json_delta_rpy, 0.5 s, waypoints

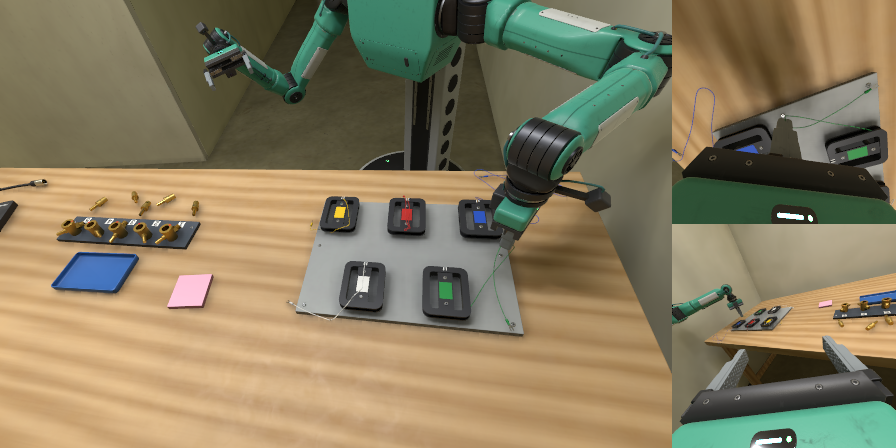R 574 -231 185, 40 90 -16, 90 -42 -15, 110. L 546 617 60, 0 0 -100, 100 7 0, 0. Camera 1005 723 586, -40 -55 -74, -71 70 -13

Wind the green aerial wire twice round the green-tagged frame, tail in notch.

{"right": {"position": {"x": 0.1, "y": 0.2, "z": 0.0}, "rotation": {"roll": 0.1, "pitch": 0.0, "yaw": 0.0}}, "left": {"position": {"x": -6.3, "y": 0.5, "z": -18.6}}}
